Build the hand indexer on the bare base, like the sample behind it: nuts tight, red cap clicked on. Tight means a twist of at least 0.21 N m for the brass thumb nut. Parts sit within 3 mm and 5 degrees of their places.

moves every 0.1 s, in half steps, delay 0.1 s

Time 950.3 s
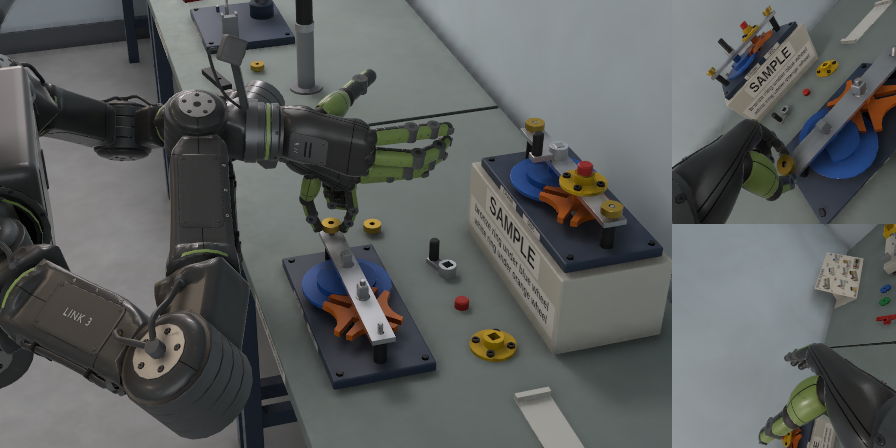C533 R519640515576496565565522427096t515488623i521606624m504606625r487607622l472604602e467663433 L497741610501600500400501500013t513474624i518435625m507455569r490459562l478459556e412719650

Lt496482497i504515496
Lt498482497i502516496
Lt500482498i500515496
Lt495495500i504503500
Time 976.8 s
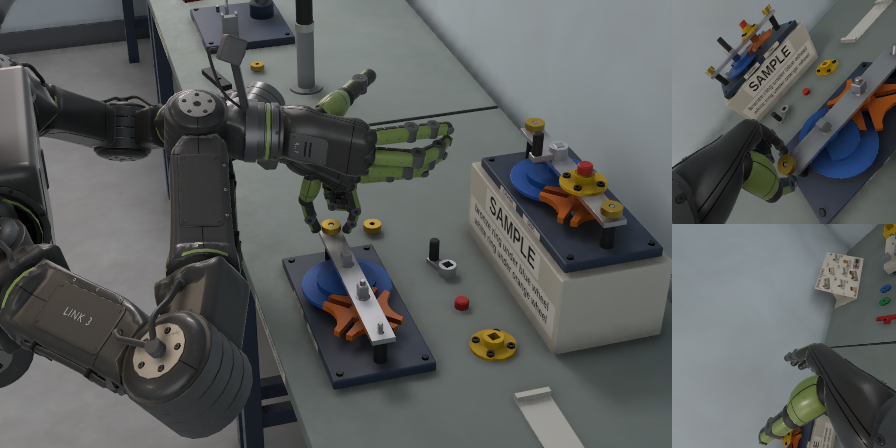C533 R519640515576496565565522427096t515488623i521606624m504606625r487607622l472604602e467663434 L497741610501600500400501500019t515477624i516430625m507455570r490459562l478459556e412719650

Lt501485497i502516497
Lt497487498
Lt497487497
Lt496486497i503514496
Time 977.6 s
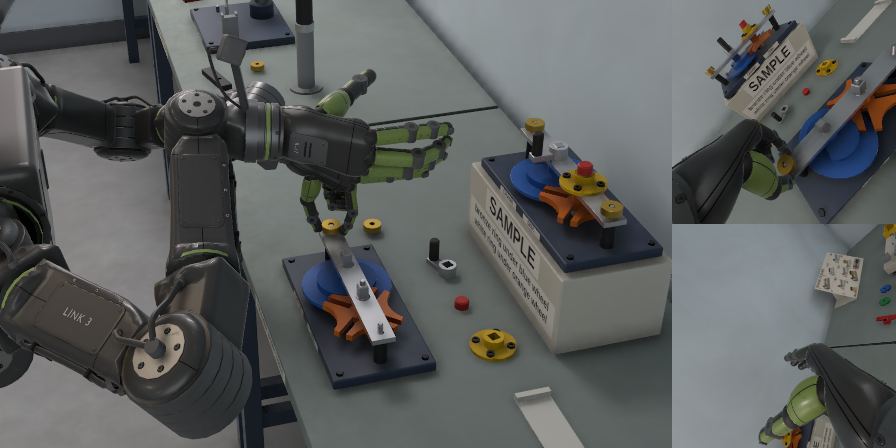C533 R519640515576496565565522427096t515488623i521606624m504606625r487607622l472604602e467663433 L497741610501600500400501500011t509472625i522436625m507455570r490459562l478459556e412719650

Lt499482497i502516496
Lt501482497i499515496
Lt496497500i503502500
Lt495500500i504498500
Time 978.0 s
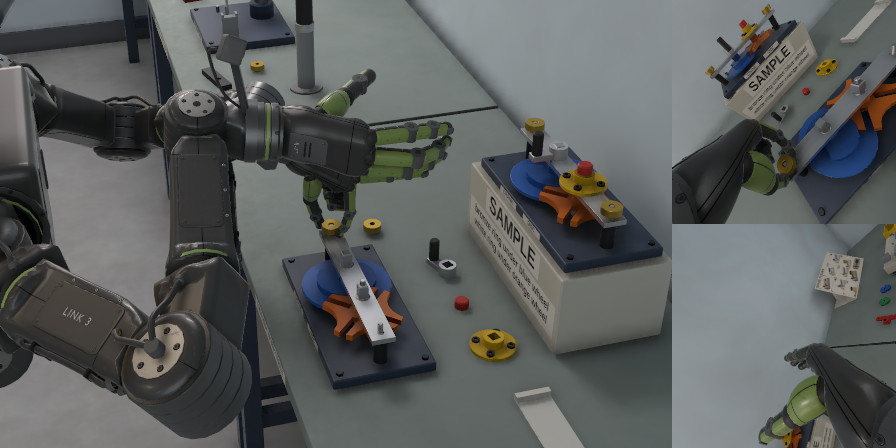C533 R519640515576496565565522427096t515488623i521606624m504606625r487607622l472604602e467663434 L497741610501600500400501500005t501468624i529441625m507455570r490459562l478459556e412719650

Lt496501500i505497500
Lt500504500i500495500
Lt508507500i492492500
Lt516509500i485492500
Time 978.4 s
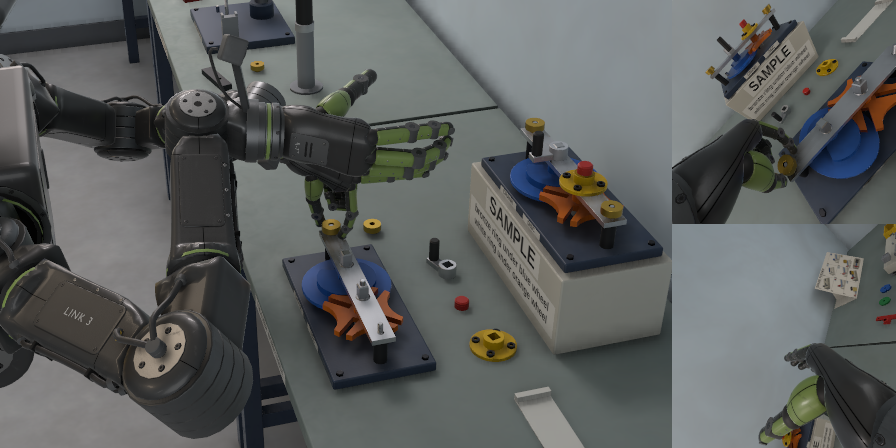C533 R519640515576496565565522427096t515488623i521606624m504606625r487607622l472604602e467663434 L497741610501600500400501500011t500472625i530435625m507455570r490459562l478459556e412719650

Lt517506500i484494500
Lt512500499i490501499
Lt506492499i497509499
Lt502486497i501515497
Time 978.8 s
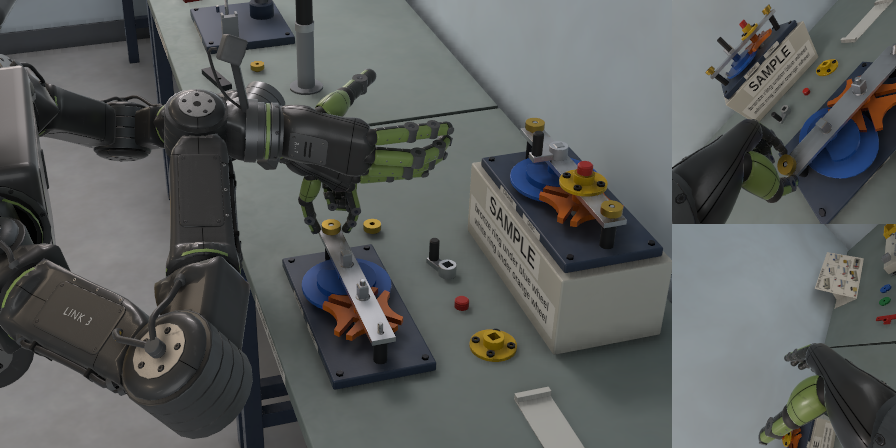C533 R519640515576496565565522427096t515488623i521606624m504606625r487607622l472604602e467663433 L497741610501600500400501500016t517475624i515433625m507455570r490459562l478459556e412719650

Lt497486497i502515497
hold
Lt496487497i503514496
Lt496486497i504514496
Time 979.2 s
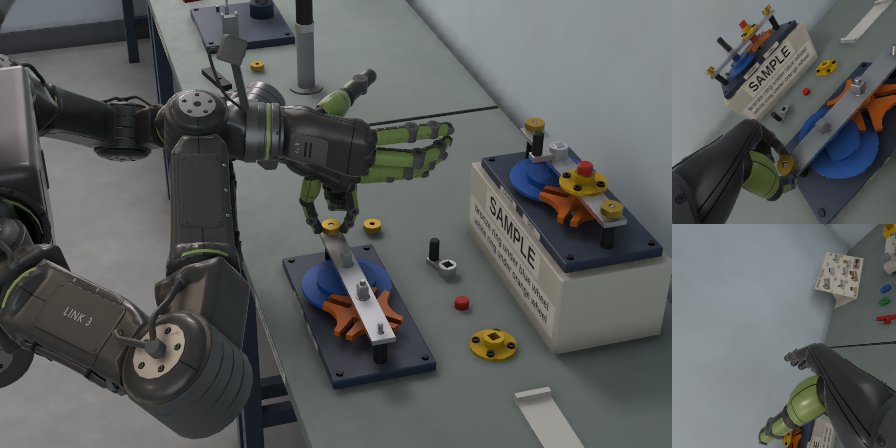C533 R519640515576496565565522427096t515488623i521606624m504606625r487607622l472604602e467663433 L497741610501600499400501500013t515474624i516435625m507455570r490459562l478459556e412719650

Lt496485497i505514496
Lt496483497i505515496
Lt497482497i504515496
Lt498482497i502516496
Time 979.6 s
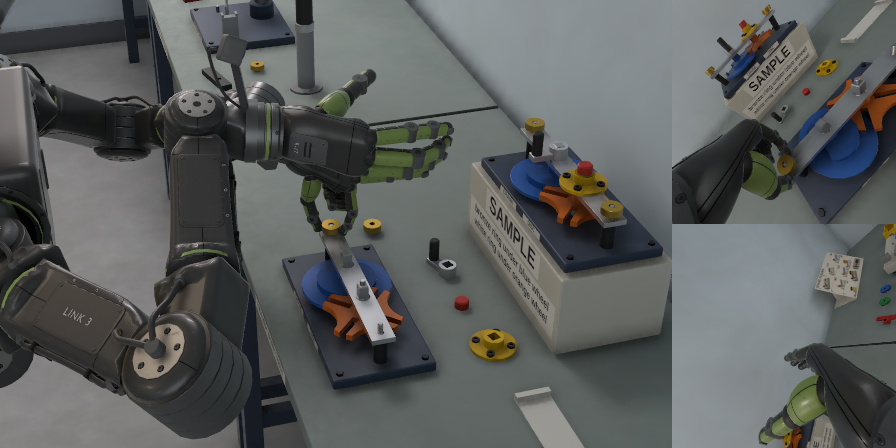C533 R519640515576496565565522427096t515488623i521606624m504606625r487607622l472604602e467663433 L497741610501600500400501500010t507472624i524437625m507455570r490459562l478459556e412719650

Lt500482498i500515496
Lt495496500i503503500
Lt496498500i504499500
Lt495500499i504497500
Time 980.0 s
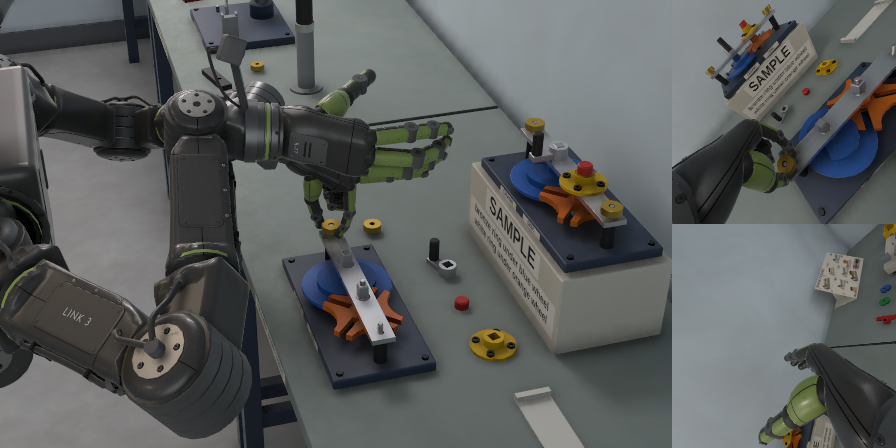C533 R519640515576496565565522427096t515488623i521606624m504606625r487607622l472604602e467663434 L497741610501600500400501500006t500469625i530441625m507455570r490459562l478459556e412719650

Lt498502500i502496500
Lt505506500i496493500
Lt513509500i487492500
Lt517507500i483493500
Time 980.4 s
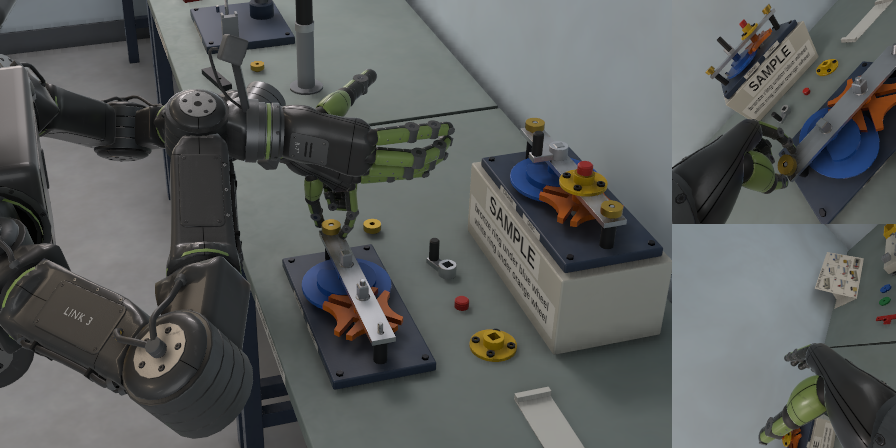C533 R519640515576496565565522427096t515488623i521606624m504606625r487607622l472604602e467663434 L497741610501600500400501500014t503474625i527433625m507455570r490459562l478459556e412719650

Lt514503499i487498499
Lt508495499i495505499
Lt503488498i500513498
Lt501485497i502515497
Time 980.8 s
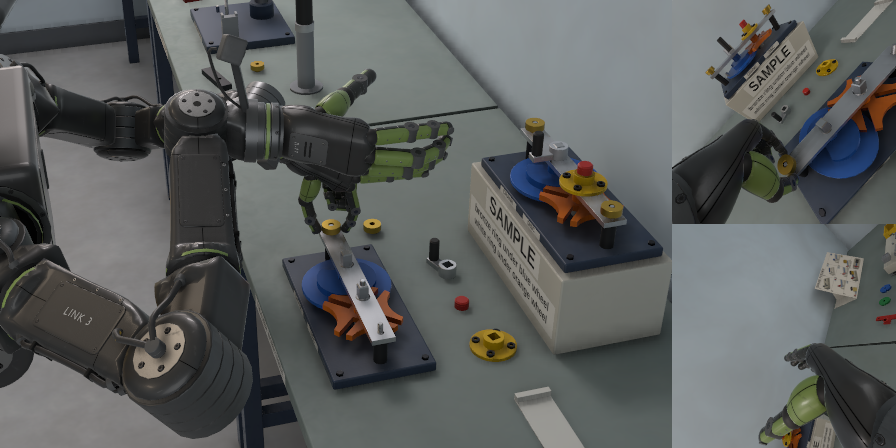C533 R519640515576496565565522427096t515488623i521606624m504606625r487607622l472604602e467663433 L497741610501600500400501500015t517474624i515434625m507455570r490459562l478459556e412719650

Lt497486497i502514497
hold
Lt496486497i503514496
Lt496485497i505514496
Lt495484497i505515496
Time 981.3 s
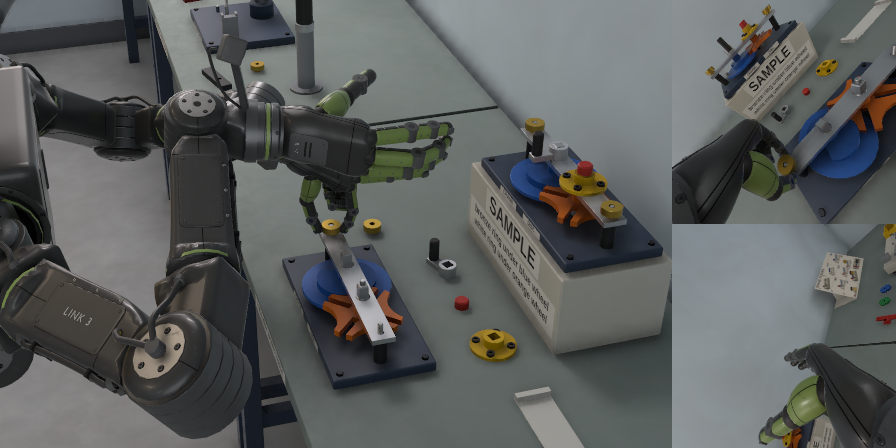C533 R519640515576496565565522427096t515488623i521606624m504606625r487607622l472604602e467663433 L497741610501600500400501500013t514474624i517435625m507455570r490459562l478459556e412719650

Lt496483497i505515496
Lt498482497i503516496
Lt500482498
Lt502482498i499514496
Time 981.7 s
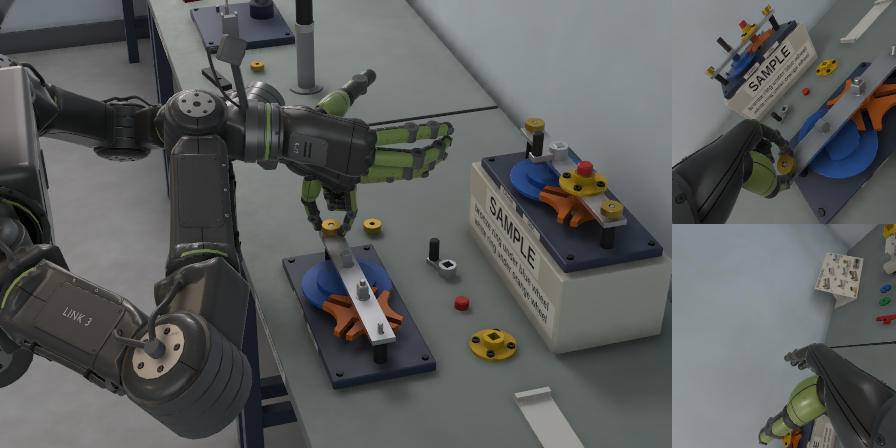C533 R519640515576496565565522427096t515488623i521606624m504606625r487607622l472604602e467663433 L497741610501600500400501500009t505471624i526439625m507455570r490459562l478459556e412719650

Lt496497500i504501500
Lt495500499i505498500
Lt496502499i504496500
Lt501505500i498493500
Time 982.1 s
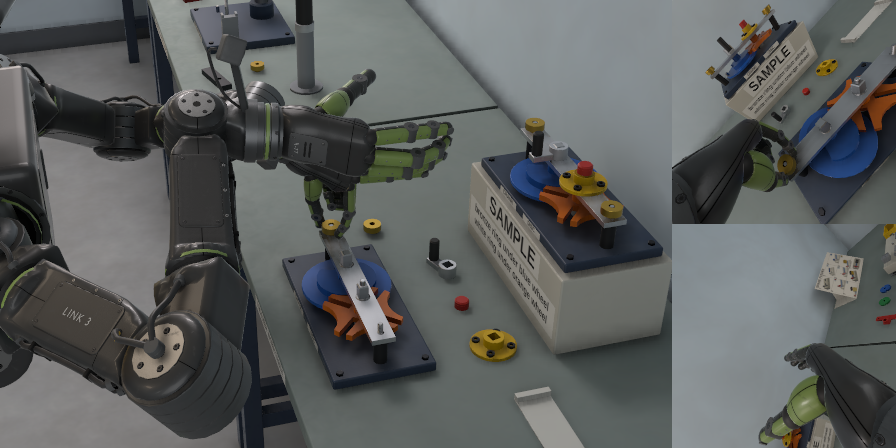C533 R519640515576496565565522427096t515488623i521606624m504606625r487607622l472604602e467663434 L497741610501600500400501500006t498469624i532441625m507455570r490459562l478459556e412719650

Lt510508500i490491500
Lt517508500i484492500
Lt516505500i485495500
Lt510498499i492502499
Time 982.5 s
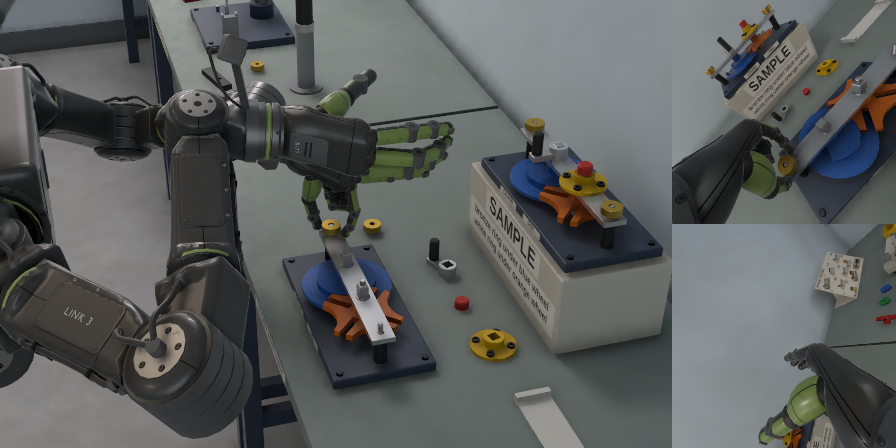C533 R519640515576496565565522427096t515488623i521606624m504606625r487607622l472604602e467663433 L497741610501600500400501500018t510477625i520431625m507455570r490459562l478459556e412719650

Lt504490498i498510498
Lt501485497i501516497
Lt498486497i502514497
Lt497487497i502514497
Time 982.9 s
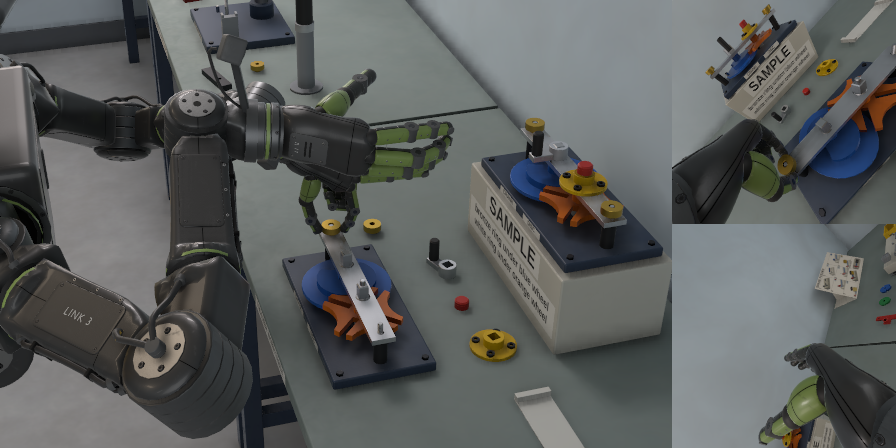C533 R519640515576496565565522427096t515488623i521606624m504606625r487607622l472604602e467663433 L497741610501600500400501500014t516474624i515434625m507455570r490459562l478459556e412719650

Lt497486497i503514496
Lt496486497i504514496
Lt496484497i506514496
Lt496483497i506515496
